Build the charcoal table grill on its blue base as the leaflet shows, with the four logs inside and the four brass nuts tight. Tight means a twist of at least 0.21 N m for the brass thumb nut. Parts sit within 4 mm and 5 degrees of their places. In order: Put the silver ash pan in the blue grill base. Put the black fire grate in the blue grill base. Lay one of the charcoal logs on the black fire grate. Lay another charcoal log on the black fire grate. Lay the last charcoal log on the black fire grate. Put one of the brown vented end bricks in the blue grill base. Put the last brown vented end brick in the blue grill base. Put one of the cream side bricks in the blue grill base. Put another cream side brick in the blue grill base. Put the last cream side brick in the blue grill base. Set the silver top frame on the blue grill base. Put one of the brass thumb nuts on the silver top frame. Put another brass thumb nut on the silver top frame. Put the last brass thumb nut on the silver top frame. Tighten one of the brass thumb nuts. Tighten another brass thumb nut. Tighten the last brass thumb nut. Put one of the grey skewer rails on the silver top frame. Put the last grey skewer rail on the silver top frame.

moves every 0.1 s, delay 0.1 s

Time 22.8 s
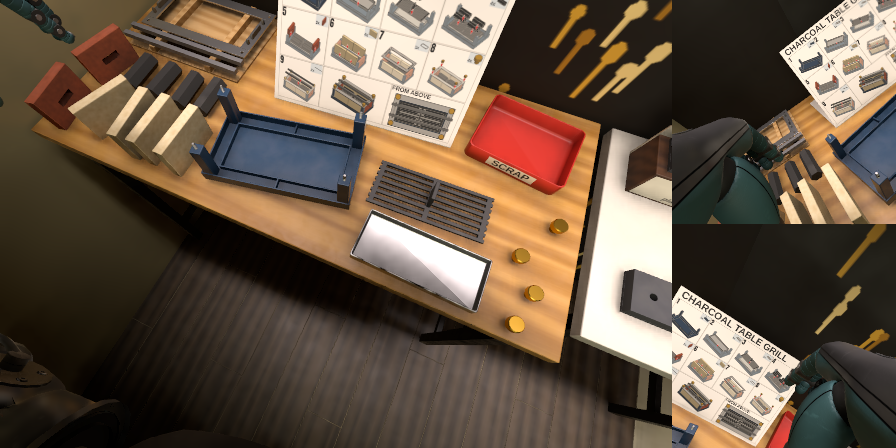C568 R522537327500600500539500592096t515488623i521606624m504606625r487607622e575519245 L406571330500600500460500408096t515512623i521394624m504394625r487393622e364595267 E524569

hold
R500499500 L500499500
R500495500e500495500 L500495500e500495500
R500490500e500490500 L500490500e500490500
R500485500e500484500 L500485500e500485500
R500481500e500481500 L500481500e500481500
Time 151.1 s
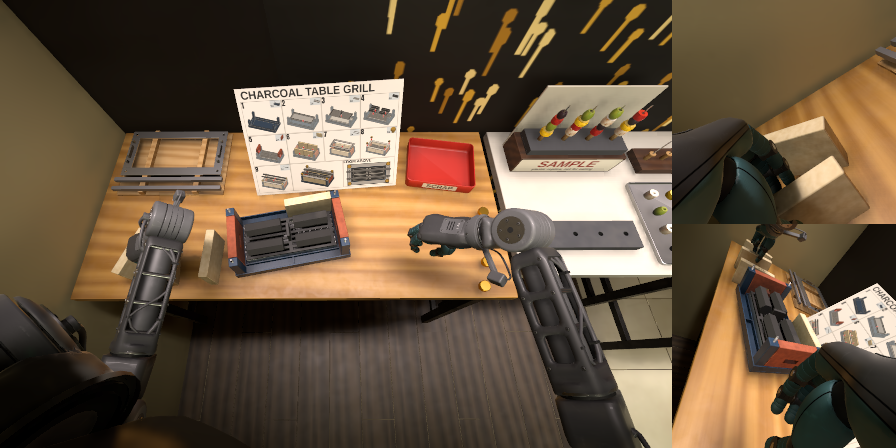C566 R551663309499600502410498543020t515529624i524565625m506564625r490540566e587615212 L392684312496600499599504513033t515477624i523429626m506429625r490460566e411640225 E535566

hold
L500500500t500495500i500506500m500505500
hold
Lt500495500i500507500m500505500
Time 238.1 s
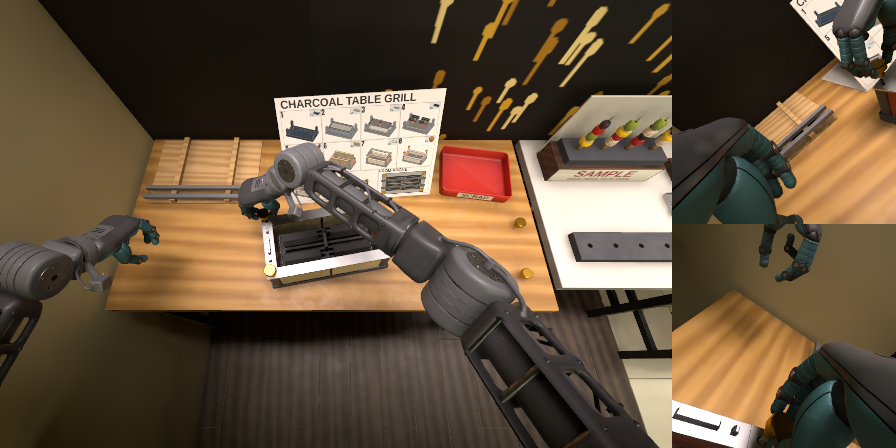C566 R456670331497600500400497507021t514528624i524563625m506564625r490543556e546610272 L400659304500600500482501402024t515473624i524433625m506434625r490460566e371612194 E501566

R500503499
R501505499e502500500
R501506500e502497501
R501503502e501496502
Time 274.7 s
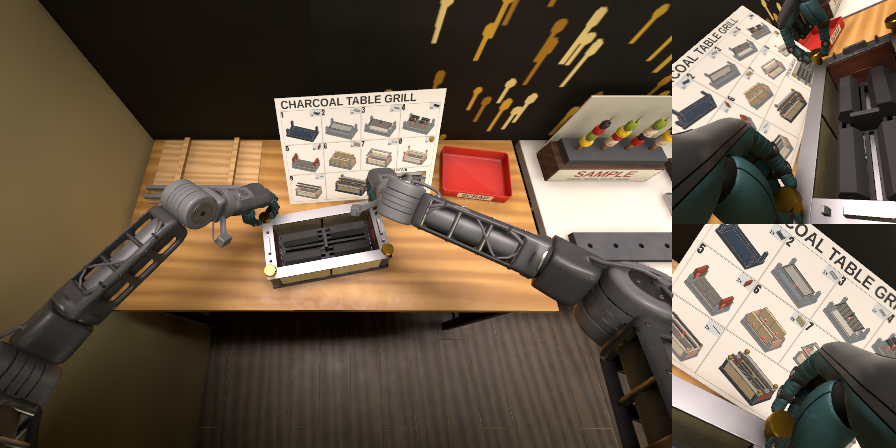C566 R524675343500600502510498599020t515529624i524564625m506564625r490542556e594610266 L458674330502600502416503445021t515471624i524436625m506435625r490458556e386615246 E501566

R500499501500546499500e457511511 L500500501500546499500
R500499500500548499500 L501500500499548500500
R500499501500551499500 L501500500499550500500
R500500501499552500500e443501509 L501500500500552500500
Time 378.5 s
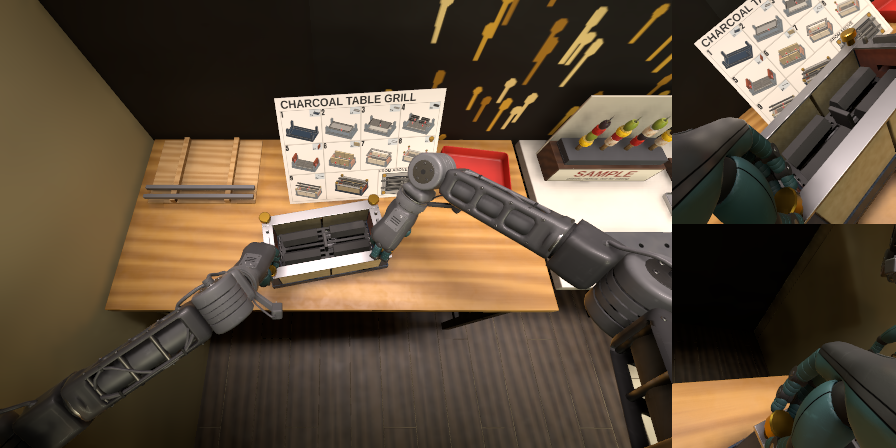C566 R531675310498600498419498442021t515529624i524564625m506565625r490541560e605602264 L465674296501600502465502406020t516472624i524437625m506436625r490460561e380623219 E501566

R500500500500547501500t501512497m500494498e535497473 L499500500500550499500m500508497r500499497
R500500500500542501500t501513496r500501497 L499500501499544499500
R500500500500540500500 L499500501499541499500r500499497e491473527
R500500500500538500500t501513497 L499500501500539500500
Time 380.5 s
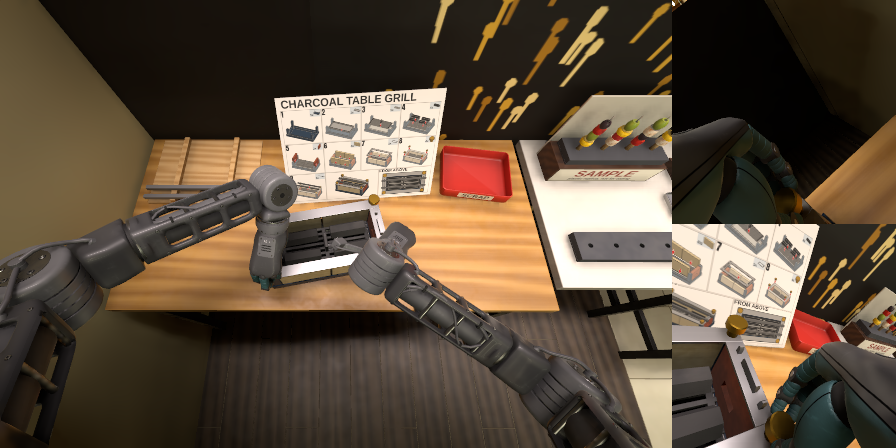C566 R530675309501600502562498579019t510529624i524563625m506565626r489543556e589637236 L464675296500600497521503598020t515472624i524437625m506436625r490457555e405603270 E501566

Rt511518495m499491496 Lt498484495
R501500500t507511498i499496499m500495498 Lt499490497i499504498m500505498
R501500500500499500500t501502500i500499500m500499500 L501500500500499500500t500498500i500501500m500501500
R500500500500493500500t500498500i500502500m500502500 L501500500500492500500t500502500i500498500m500498500
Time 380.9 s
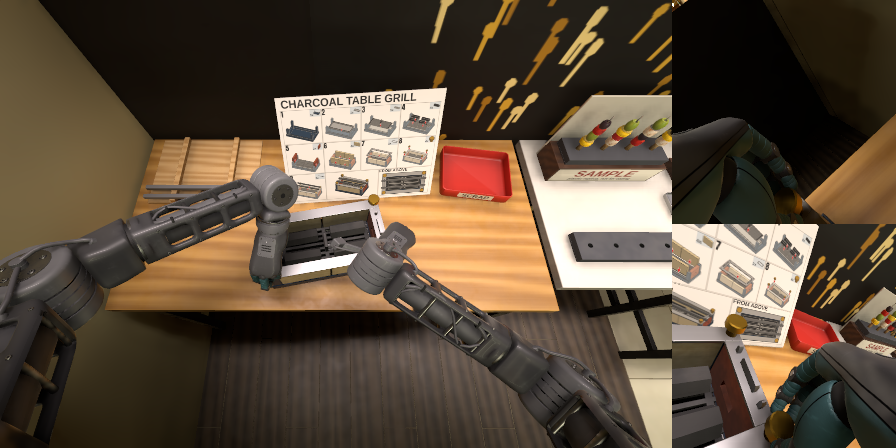C566 R530675309502600502561497579021t510528624i524563625m506565626r489543556e589637236 L464675296500600497520503598022t515472624i524436625m506435625r490457555e405604271 E501566

R500500500500480500500t500497500i500504500m500504500 L501500500500478500500t500503500i500496500m500496500
R500500500499468500500t501495500i500506500m500506500r500499502 L501500500500465500500t500504500i500496500m500496500
R501500500500460500500t503496500i499505500r500499505e542478496 L500501500500456500500i500497500m500497500e474502482
R500500500500456500500t504498500m500502500r501499505 L499500500500452500500t500501500i500497500m500498500r500501503
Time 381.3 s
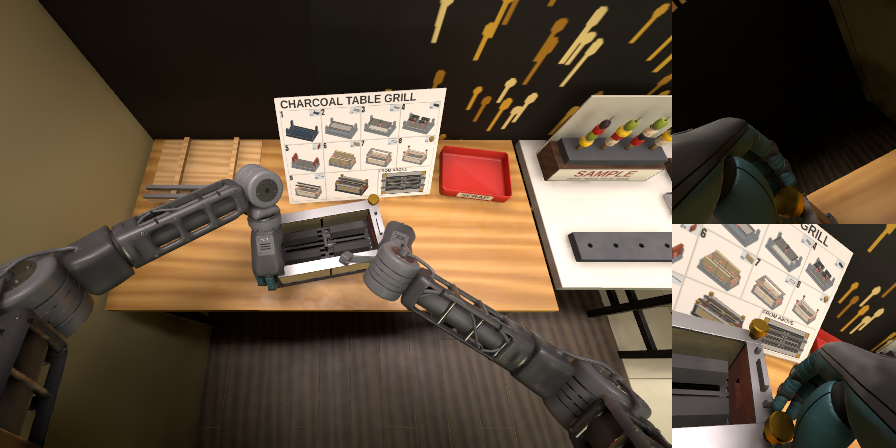C566 R530675309501600502525498597031t511523624i524569625m506571626r489542558e601632235 L464675296501600497476503597030t515476624i524432625m506431626r490457555e398605266 E501566

R501500500500455500500r501499506 L499500500500451500500r500501505
R500500499499455501500r500499505 L499500499500450500500r500501505
R500500499499455501500t501500500r500499504 L499500499500450499500i499499500r500501505
R500500500500455501500e526465511 L499500500500451499500r500501505e467493467
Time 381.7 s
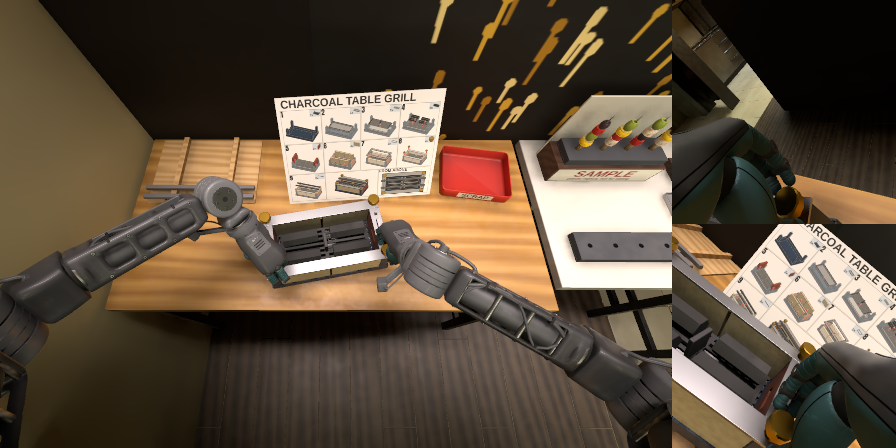C566 R530675309500600502461499592032t514523624i523570625m506571626r490540565e616620235 L464675296502600498417503556032t515476624i524430625m506430626r490458561e384606253 E501566

R501500500500456501500 L500500500500452500500m501500500r500501504
R501499501500458501500 L500500500501453500500r500501503
R501499501499460501500 L500500499501456499500
R500499502499462501500 L500500498501458499500e484497474
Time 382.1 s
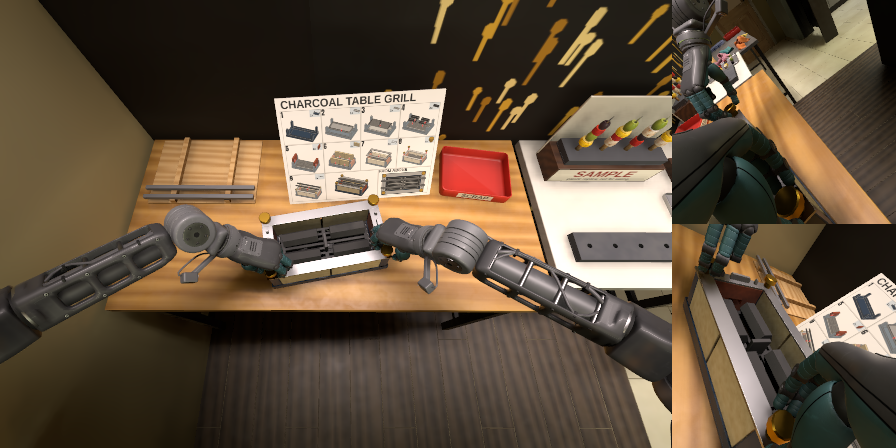C566 R531676309499600501415498553032t515523624i523570625m506570626r490540566e621608242 L464675296503600499400503492032t515476624i523429625m507430626r490460566e373602241 E501566

R500499502500464501500 L500500499500461500500
R500499500500467501500 L501500498500465500500
R499499500500478500500 L500499500501476500500
R500499501500491500500
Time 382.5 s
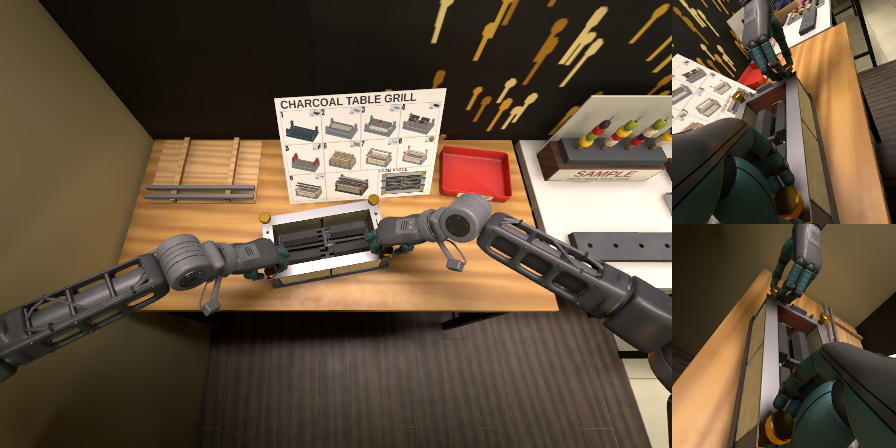C566 R531675309497600500401497514032t515523624i523570625m506570626r490540566e619606247 L464675296503600501414503449032t515476624i523429625m507430626r490460566e370602235 E501566

hold
hold
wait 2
R500501500t500504500i500495500m500495500 L501500500500500499500t500496500i500505500m500506500
hold
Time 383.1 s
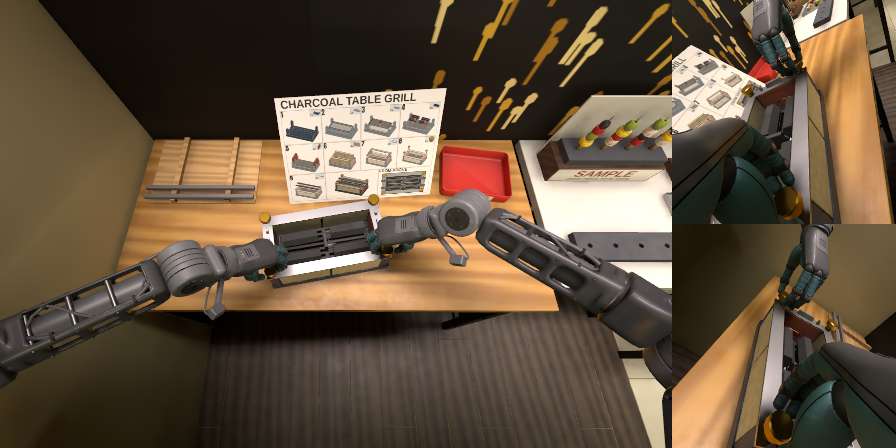C566 R531675309497600500401497510032t515523624i523570625m506570626r490540566e618606249 L464675296503600501416503445031t515476624i523430625m507430626r490460566e370603234 E501566

Rt500504500i500495500m500494500 Lt500496500i500505500m500506500
Rt500504500i500495500m500494500 Lt500501500i500505500m500506500
Rt500499500i500495500m500497500 Li500505500m500501499
R500500500500501500500t501511497i499495498m500495497r500500499 L500500500500501500500t500499500i500501500m499502499
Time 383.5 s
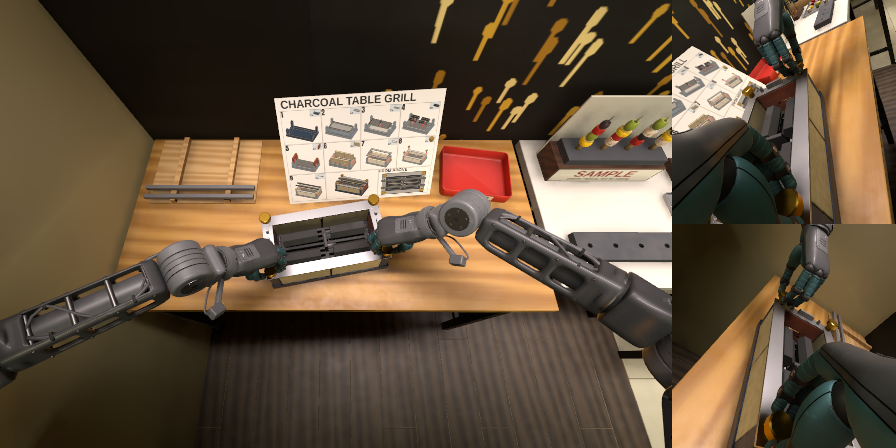C566 R530675309497600500401497510023t515526624i524565626m506564626r490540566e618607249 L465675296504600501416504445024t515475624i524436626m507436626r490460566e370603234 E501566

R501500500500504500500t503524492i498490496m500489494r500500497 L499501500500503500500t501486497i499504498m499507497r500500499
R501500500500507500500t504533486i498485494m499485492e504496499 L499500500500504500500t502476493i499510496m499513495r500500497
R500500500500511500500t504531488r500500497 L500500500500507500500t502476492i499512496m500513494
R500499500500513500500t505531488i498484495m499484493r500500497 L500500500500509500500m500514494r500500497
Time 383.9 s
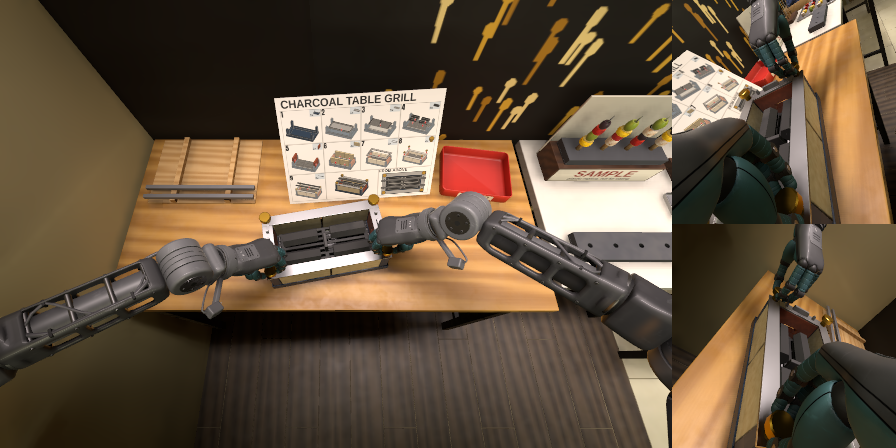C566 R531675309497600500402497520019t513529623i524564625m506563625r490540562e619605248 L464675296504600501413504451020t516472624i524437625m506437625r490460563e370602235 E501566

R500499500500515500500 L500500500500510500500t501478493r500500497
R500500500500516500500r500500497 L500500500500511500500t500478493
R500500500500516500500 L500500500500511500500r500499497
R500500501500515500500t510531487r500501497 L500500499500510500500
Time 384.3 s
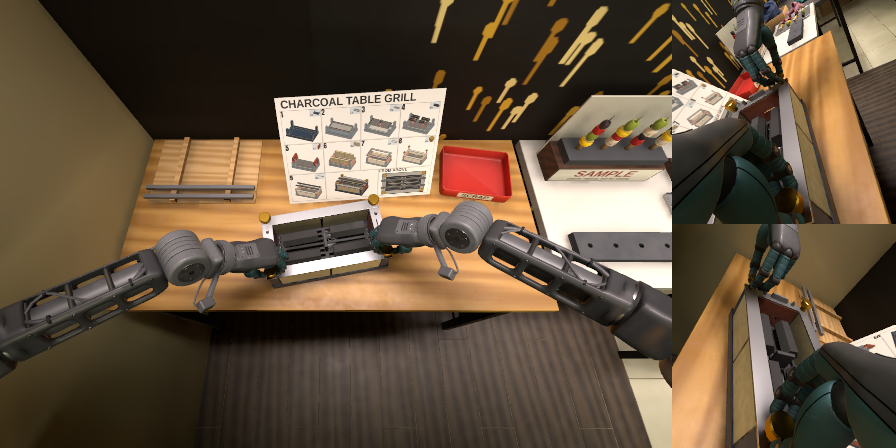C566 R531675309498600500408498538018t510530623i525562625m506564625r490540559e621605246 L464675296504600501407504463020t517472624i524438625m507437625r490460561e370601236 E501566

R500500501500515500500 L500500500500510500500r500499497
R500500501501516500500 L500500500499511500500
R501500501501516500500t513531487r500501499 L500500500500511500500r500499498
R501500501500516500500 L500500500500510500500t500474491i497512496m499514494
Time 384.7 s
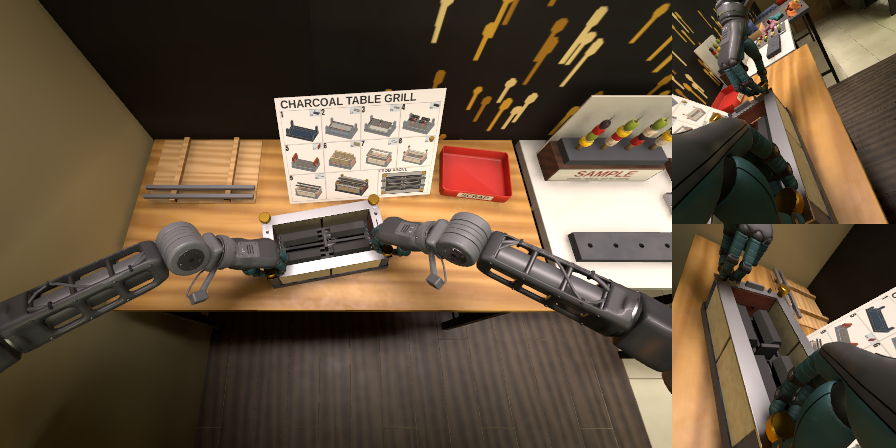C566 R530675309498600501419497559018t509530623i525561625m506564625r490541557e622607242 L464675296504600500402504479020t517472624i524438625m507437625r490458557e372602239 E501566

R501500502500516500500 L500500500500510500500t501471489i497514495m498516493r500499499
R501500501500516499500t515531487i496486494m499483492r500501499 L500500500500511500500t501468487i497516494m498518492
R501500501500516499500 L500500500500511500500m499517492
R501500501500516500500 L500500500500510500500
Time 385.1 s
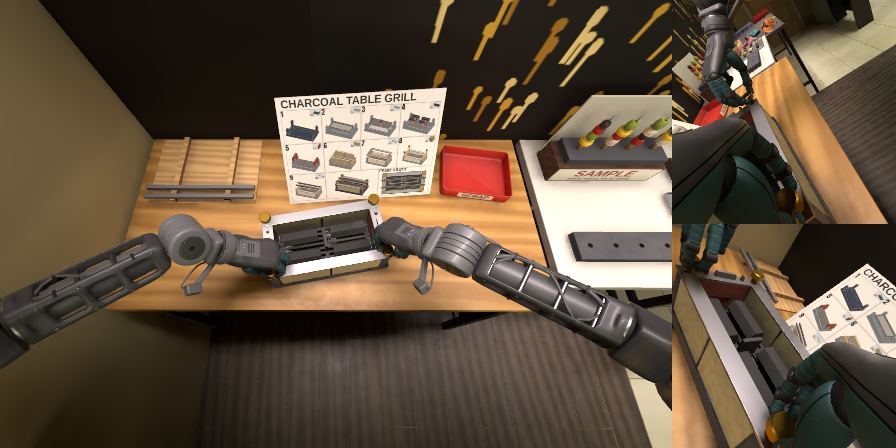C566 R531675309498600502434498575017t509530623i525562625m505563625r490543556e621611240 L464675296504600500400504494019t517471624i523438625m505438625r490457556e373602241 E501566

R501500501500515500500t517531487i495485494m500484493 L500500500500509500500t500469487
R500500500500512500500 L500500500500508500500
R500500500500508499500
Rt518532486m501486494
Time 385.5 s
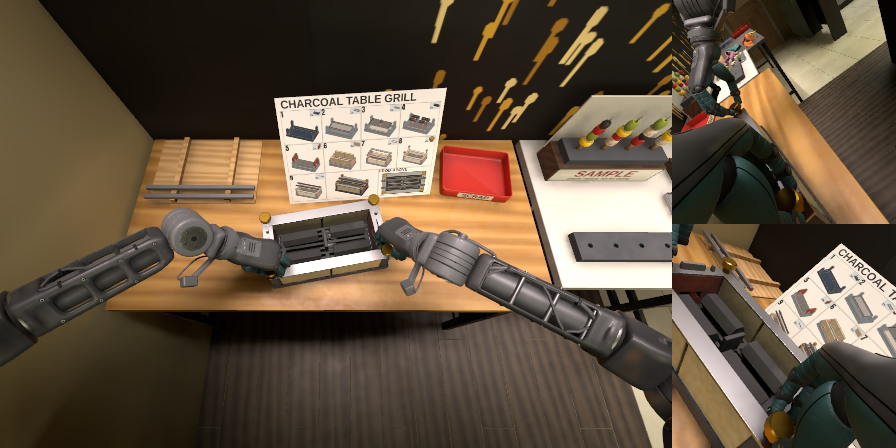C566 R531675309498600502446497584017t509530623i524562625m504562624r490543555e620613238 L464675296504600500400504504019t518471624i523437625m505438625r490457556e374603242 E501566

Lt498469487
hold
R499500499t518532485i497482493 L500500500500501500500
R499500499500504500500 L500500500500504500500
R499500499500508501500e498502500 L500500500500507500500t497469487
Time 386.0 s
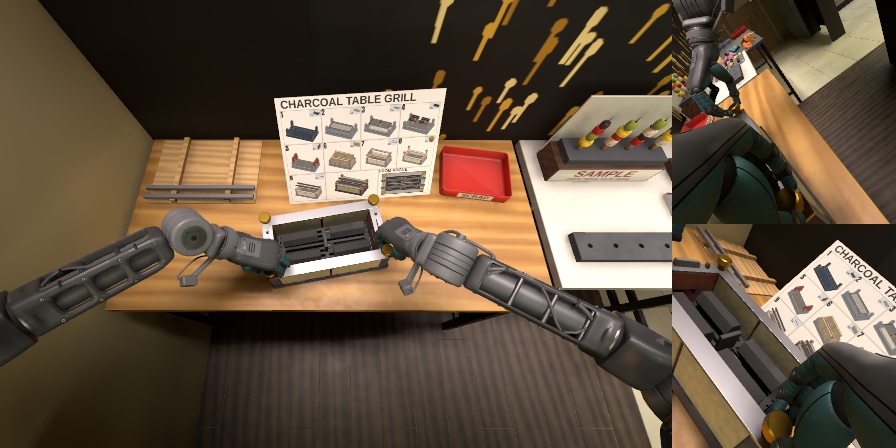C566 R531675310499600502448498585017t511530623i523563625m506561624r490543555e619614238 L464675296504600499400504505019t518471624i523437625m505438625r490457556e375603243 E501566

R499500498500510501500 L500500500500510500500
R499500498499511500500t519532485m499488494 L500500500500511500500
R496500498499512500500t517532486m499491496 L500500500500512500500
R495500498500512500500 L500500500500512500500t495469487
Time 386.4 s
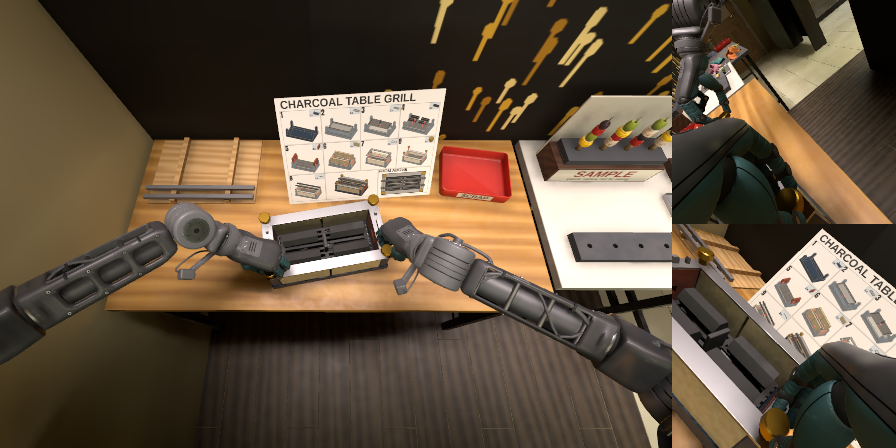C566 R532675310499600502461498592015t512531623i523565625m506557623r490543555e618616237 L464675296504600499402504519019t518471624i523437625m505438625r490457556e377604245 E501566

R495500497500512501500t517531486i498480493m500494498 L500500500500512500500
R494499497499511501500 L500500500500511500500
R494499498499510501500t517530486i497479492m500498499 L500500500500510500500
R493500498500508501500i496477491 L500500500500509500500
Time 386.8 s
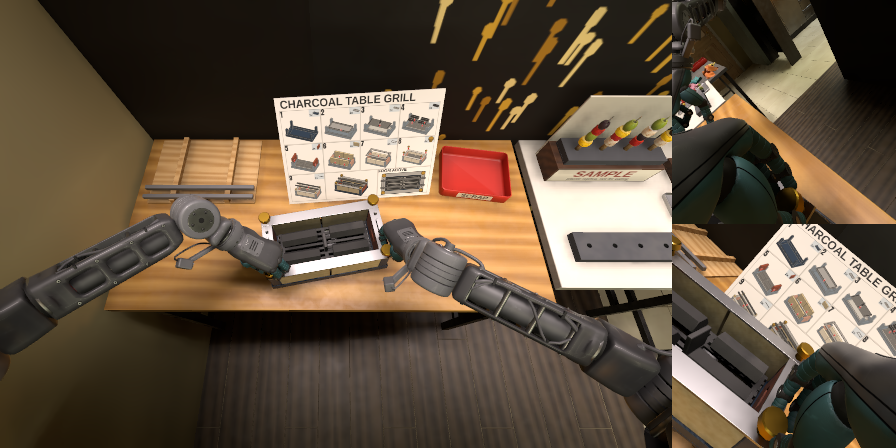C566 R532675310500600502474498597012t512532623i525565625m505554622r490543555e616619237 L464675296503600499405504532019t518472624i523437625m505439625r490457556e379605247 E501566

R493500498500505501500
Lt493469487
Rm501500500
hold
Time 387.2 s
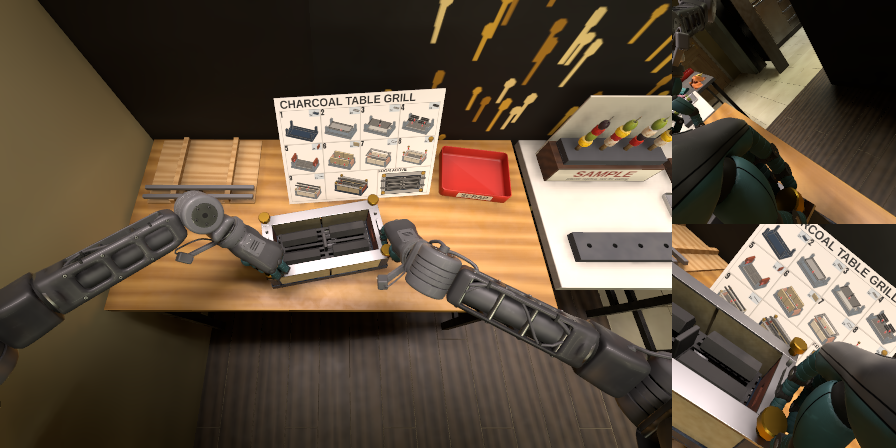C566 R533675310500600503482497598011t512533623i525564625m506554622r490543555e615620236 L464675296503600498408504539019t518472624i523437625m505439625r490457556e380606249 E501566

Rt513523491i496482493 L500500500500502500500
Rt505508498i498494498m499500500 L500500500500506500500t492469487i498515495
Rt500499500i500501500m499501500 L500500500500511500500
Rt501497500i500503500m500503500 L500500500500514500500t491469487
Rt502495500i501505500m500506501 L500500500500516500500
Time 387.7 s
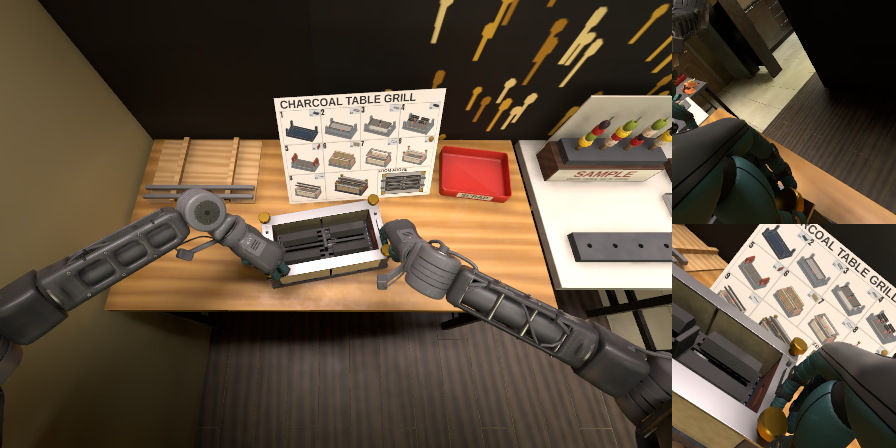C566 R532675310500600503483498598013t510531623i525566625m505554621r490543555e615621236 L464675296503600498412503548019t519471624i523437625m505439625r490457556e382606251 E501566

Rt504489501i500510500m501517503r500498505 L500500500500517500500
Rt504490501i499507500m501521504r500499505 L500500501500517500500t489469486
Rt502495501i498501500m502519502r500499505 L500500500500517500500
Ri499498500m501505501r500499506 L500500500500517500500
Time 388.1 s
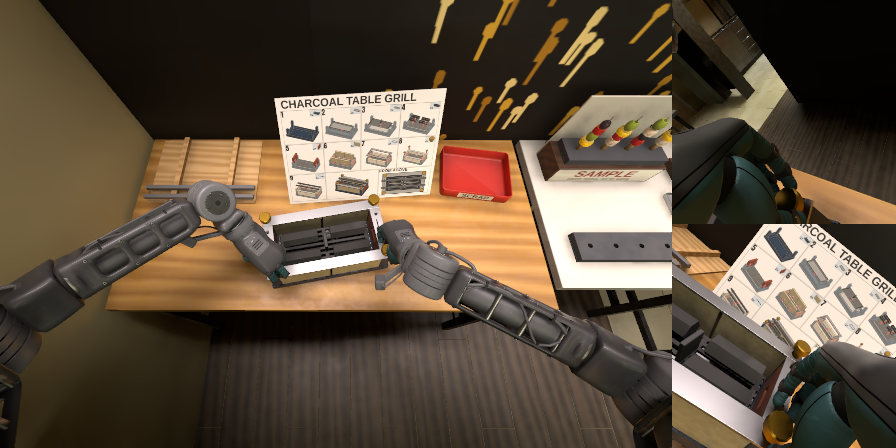C566 R531675309499600502482498598038t514521624i525575625m506572625r490541560e614621237 L464675296503600498425504566018t517471624i524437625m504439625r490457556e387607255 E501566

Rm500498500 L500501499500517500500e511498512
L500501499500516500500t490470487i498517494
Rr500500502 L500501499500515500500
R500500499m500499500r500500501 L500501499500513500500
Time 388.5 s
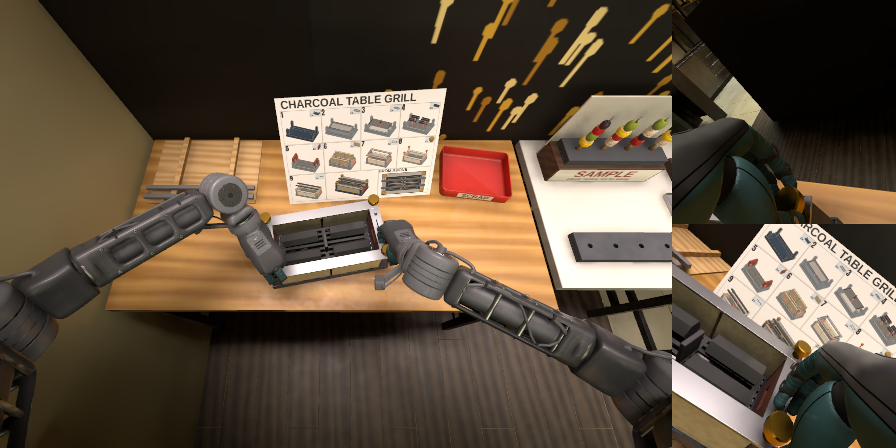C566 R531675310499600502482498598037t514521624i524573625m506573625r490540565e614621237 L464675297502600498442503581017t511470623i524436626m504440625r490457556e391607260 E501566

Lt504477491i496518493m501512494
Lt516485495i496516494m500512495
hold
Lt515486495i498516494m499513494
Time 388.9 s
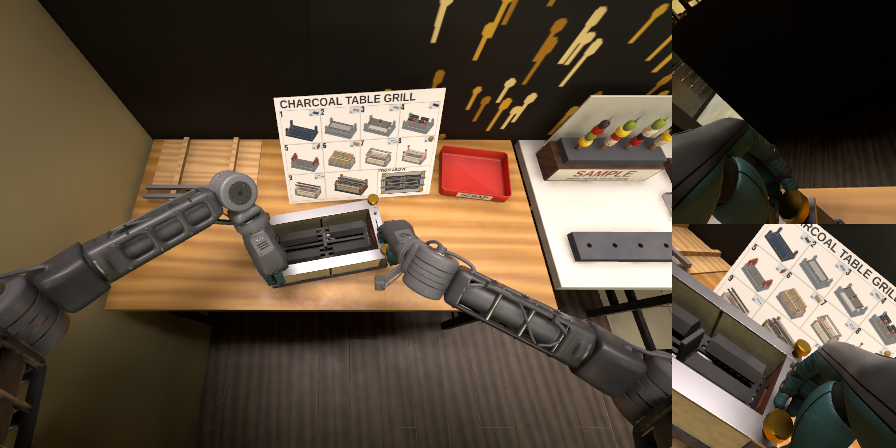C566 R531675309500600502482498598037t515521624i524573625m506573625r490540566e614621237 L465675296503600497450504586000t502452617i523441625m506445623r490457556e393607261 E501566

L494501502500500501500t515485494i498518493m499514493
Lt515484494m499515493
R498500501 Li496518494
R497500501 Lt515483493m502515492
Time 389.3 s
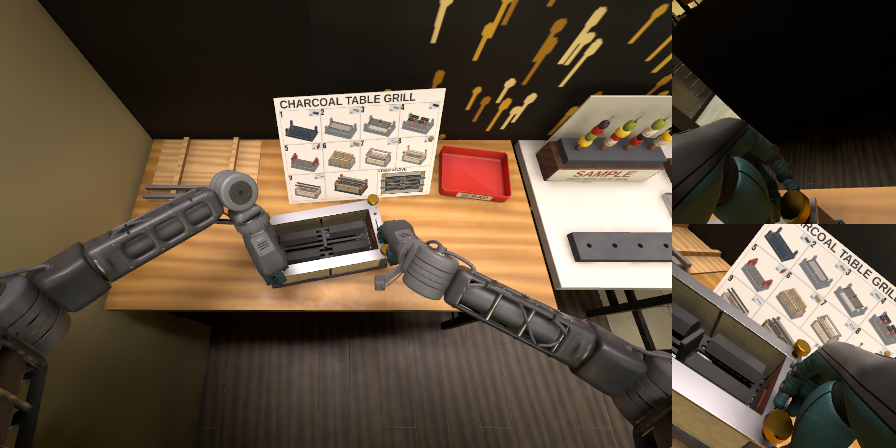C566 R531675309500600502482498598037t514521624i524573625m506573625r490540566e614621237 L466675295503600497450504587000t503452618i525442625m503445625r490457556e393607261 E501566

L493501503i495518493m502516492
Lt515482492i495519492
Lm500517491
Li496519492
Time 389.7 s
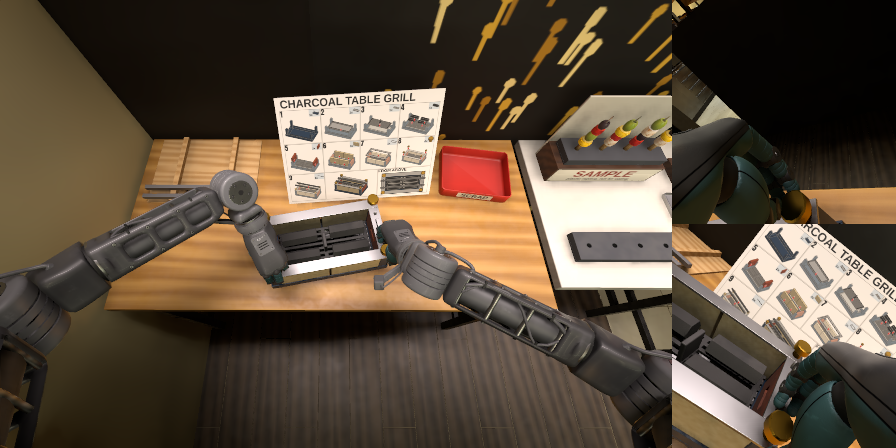C566 R531675309500600502482498598037t514521624i524573625m506573625r490540566e614621237 L466675295503600496450505587000t505449617i524443626m510446625r490457556e393607261 E501566

L492500504
L493498504t513484493m496518490
L493495504
L492492505t513484493
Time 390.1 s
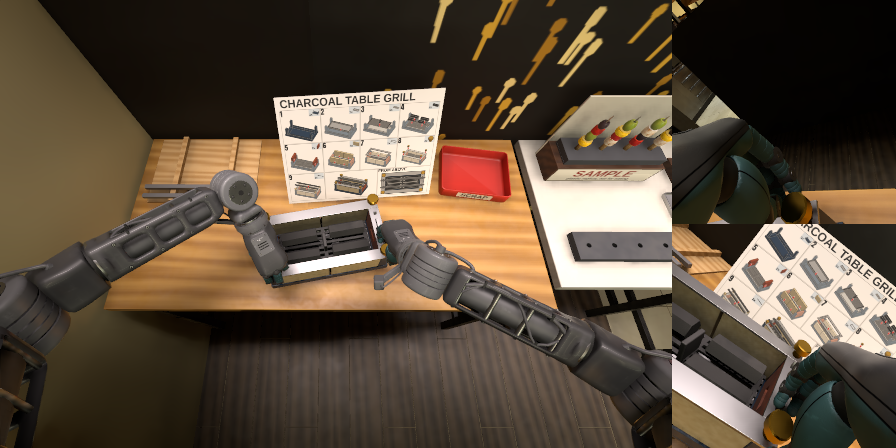C566 R531675309500600502482498598037t515521624i524573625m506573625r490540566e614621237 L466675295503600496450505587000t505449617i526444625m508445626r490457556e393607261 E501566

L493490505i494517493m496519490
L495489506t513484492i494517493
L496491506t512484492m496521489
L498496505i495511495
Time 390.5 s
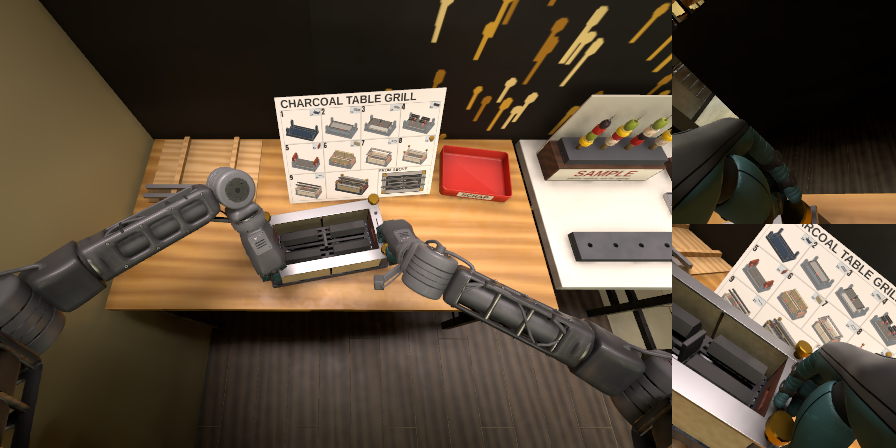C566 R530675309499600502482498598037t515521624i524573625m506573625r490540566e614621237 L464671296502600497450504587000t508447618i522458621m506443628r490457556e391605261 E501566

Lt509486493i499500501
Lt509484492i499501500m497523488
Li500503498
Lt509487494i500501499m497519489
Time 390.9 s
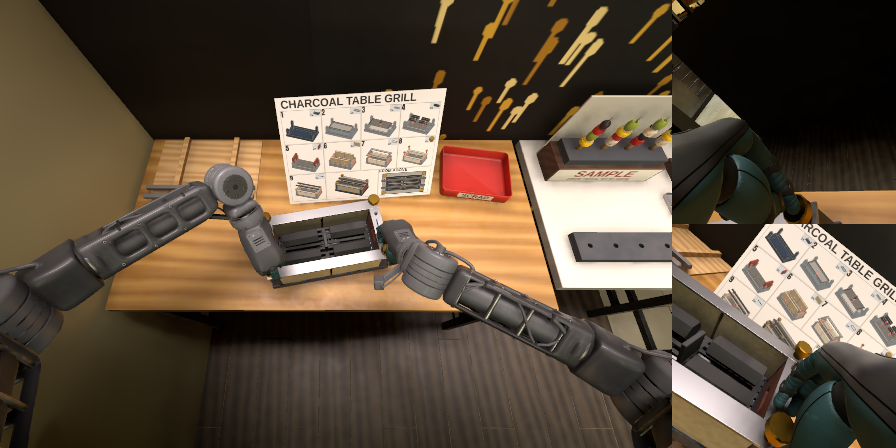C566 R530675309499600502482498598037t515521624i524573625m506573625r490540566e614621237 L464671296502600497450504586000t509447618i520460620m507444628r490457556e392605261 E501566

Lt507504501i502487504m499504495r500501504
Lt505524505i504476506m499488499r500501505
Lt504530506i503475505m498486498r500503507
Lt504527505i502483502m499487499r500502507
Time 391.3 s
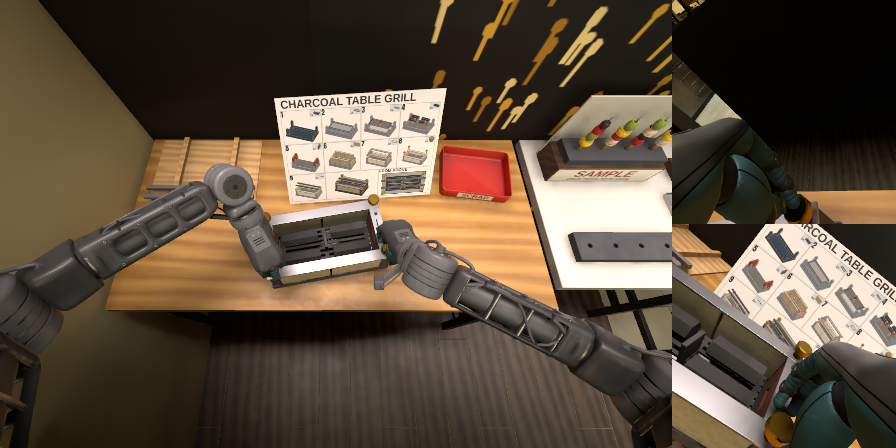C566 R530675309499600502482498598037t515521624i524573625m506573625r490540566e614621237 L464670296502600497450504586003t513459622i523444624m507437626r490458560e391605261 E501566

Li500488500
Lt501504500i500493500
hold
hold
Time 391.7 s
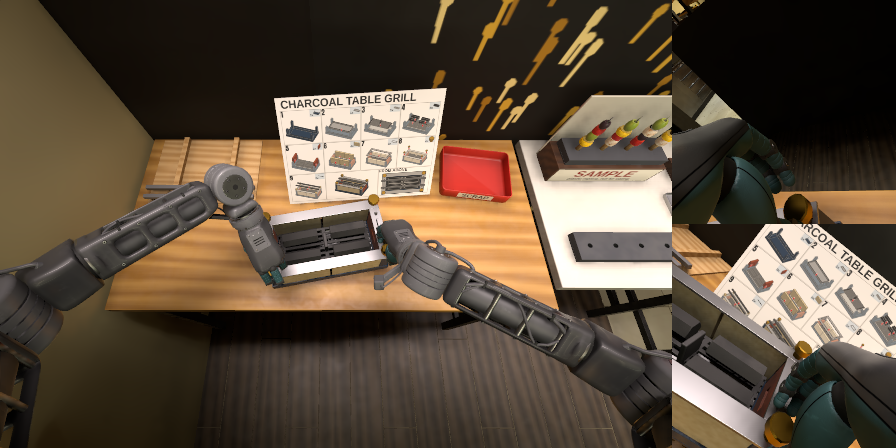C566 R530675309499600502482498598037t515521624i524573625m506573625r490540566e614621237 L464671296502600497450504586035t515478624i524429625m506428625r490460566e391605261 E501566

hold
hold
hold
hold
hold
L500499500
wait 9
L500504500
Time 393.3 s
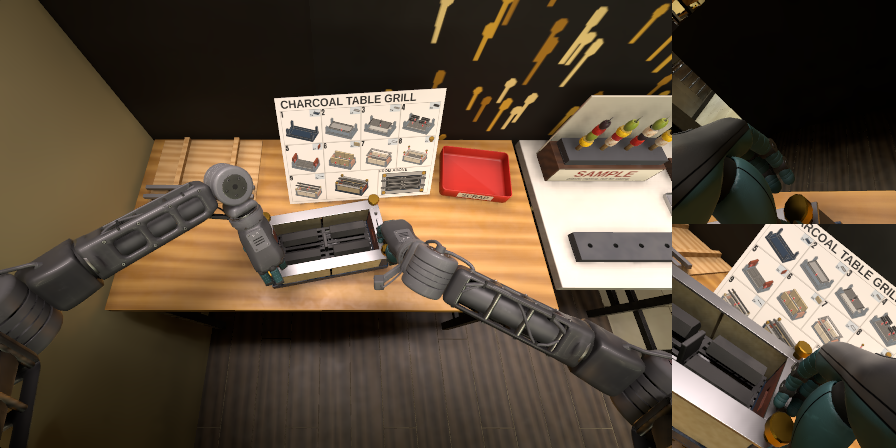C566 R530675309499600502482498598037t514521624i524573625m506573625r490540566e614621237 L464670296502600497450504586035t515478624i524428625m506428625r490460566e391605261 E501566

L500509500
L500512499
L500511500
L500507500
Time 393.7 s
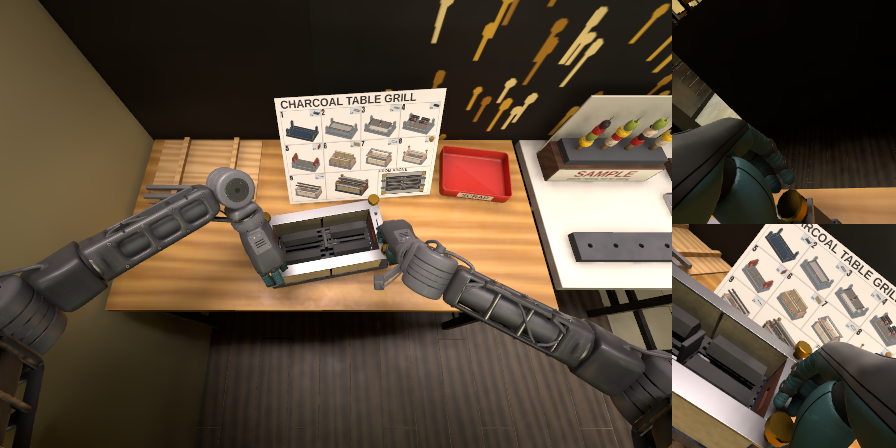C566 R530675309499600502482498598037t514521624i524573625m506573625r490540566e614621237 L464674296502600497450504586035t515478624i524428625m506428625r490460566e392607261 E501566

hold
L500501500
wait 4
L500500500500499500500
L500500500500498500500
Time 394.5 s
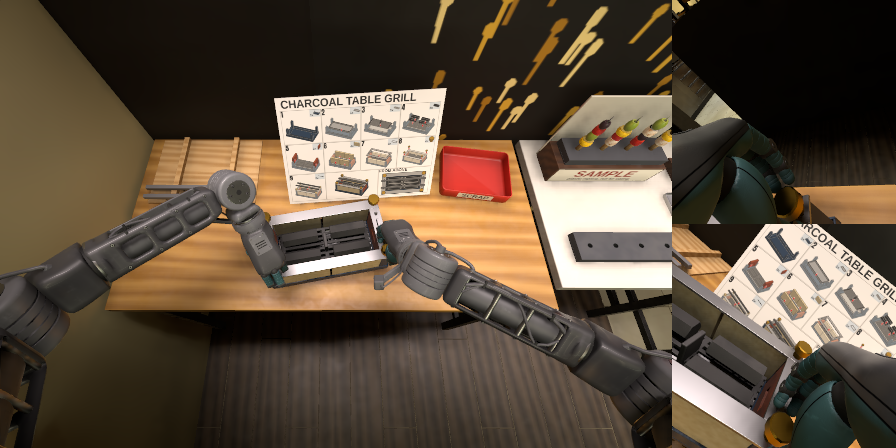C566 R530675309499600502482498598037t514521624i524573625m506573625r490540566e614621237 L464675296502600497450504586035t515478624i524428625m506428625r490460566e393607260 E501566

L500500500500493500500
L500500500500486500500
L500500499500472500500e479497483
L499500499500458500500
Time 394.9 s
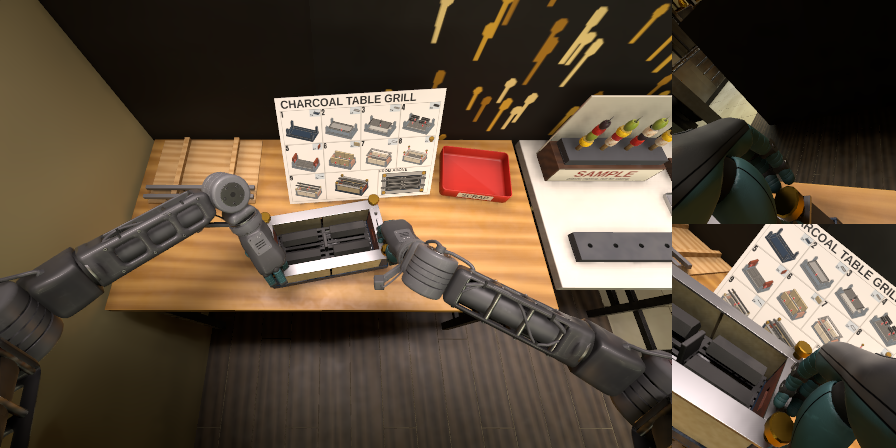C566 R530675310499600502482498598037t514521624i524573625m506573625r490540566e614621237 L464675296502600498431503573035t515478624i524428625m506428625r490460566e388607257 E501566

L499500499500451500500
L500499500500451500500
L500499500500456500500
L500499500501464499500
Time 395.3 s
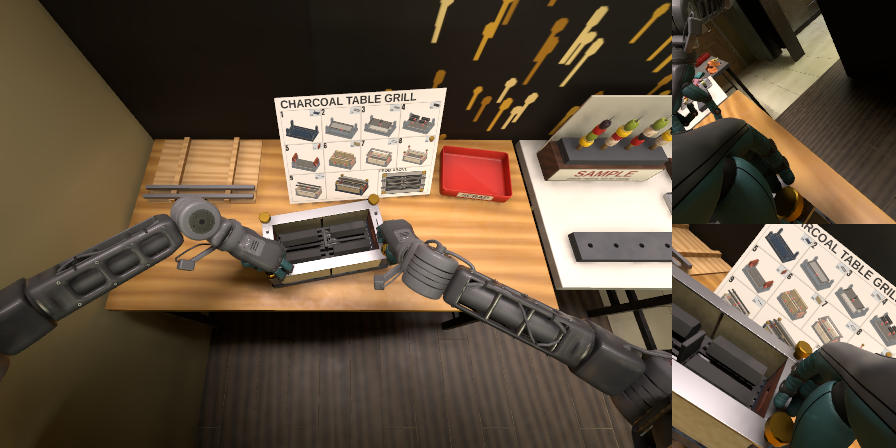C566 R530675309499600502482498598037t514521624i524573625m506573625r490540566e614621237 L464675296503600499401503513035t515478624i524428625m506428625r490460566e376604244 E501566

L500500499501479499500
L501500499500492499500
hold
hold
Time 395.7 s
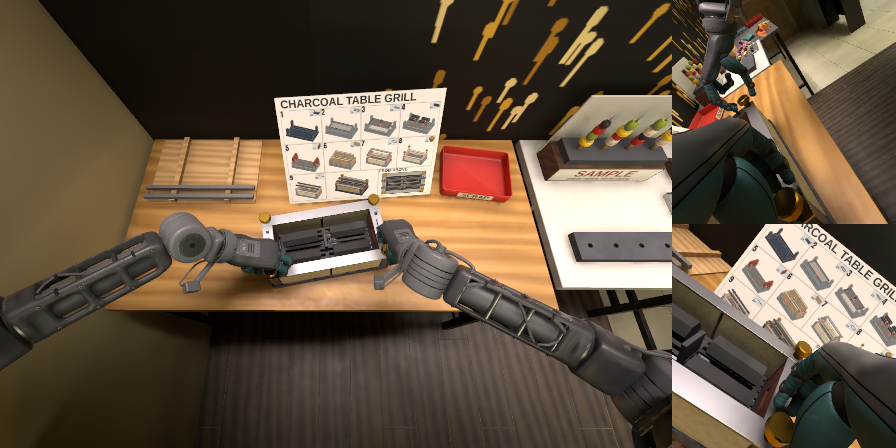C566 R530675309499600502482498598037t515521624i524573625m506573625r490540566e614621237 L464675296504600500400504494035t515478624i524428625m506428625r490460566e373603240 E501566

L499500500t500495500i500504500m500505500
L499500501
L499500501500500501500t500495500i500504500m500505500
Lt500496500i500504500m500505500
Lt500496500i500504500m500505500
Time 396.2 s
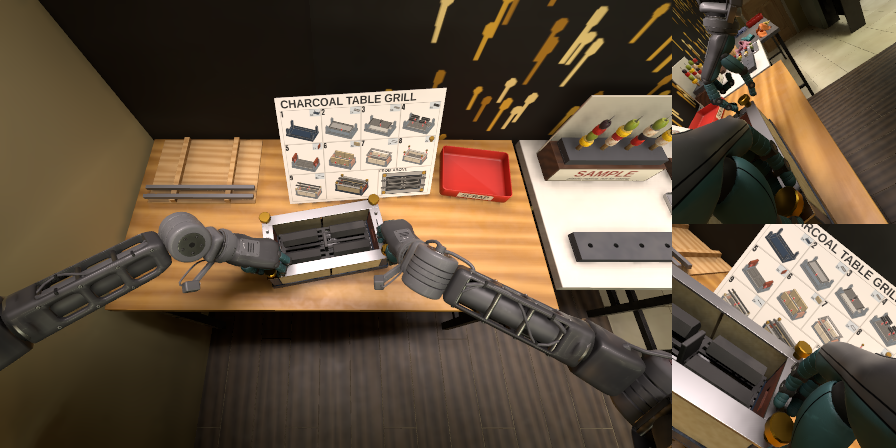C566 R530675309499600502482498598037t514521624i524573625m506573625r490540566e614621237 L464675296503600500400503494025t515473624i524433625m506433625r490460566e373603240 E501566

L500500500500501500500t500501500i500504500m500503500
L500500500500503500500t500495499i499502500m500503499
L500500500500505500500t501481495i499507498m500509496r500499498
L500500500501508500500t503469488i498513495m499514493r500500497
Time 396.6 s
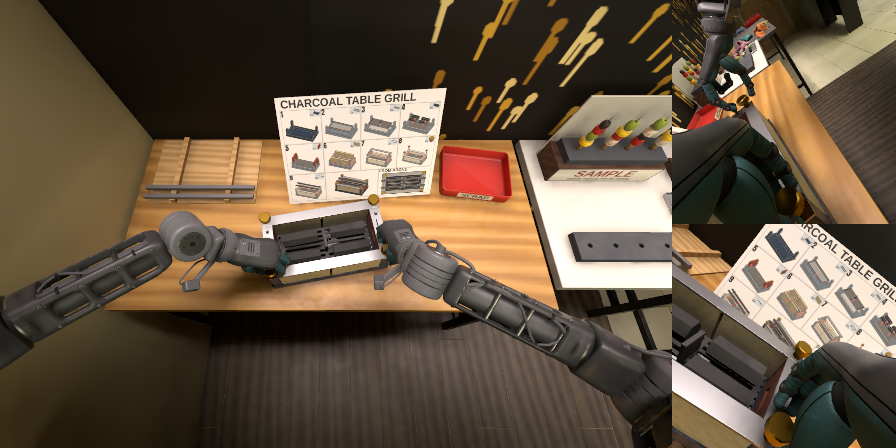C566 R530675309499600502482498598037t514521624i524573625m506573625r490540566e614621237 L464675296503600499400503497023t515473624i524435626m506436626r490460566e374603241 E501566

L500500500500510500500t503467486i498516494m499516492e504499507
L501500500500511500500t503467486i497517494m499517492r500500497
L501500499500512500500t502468487m500516493r500500497
L501500499500512500500r500500497
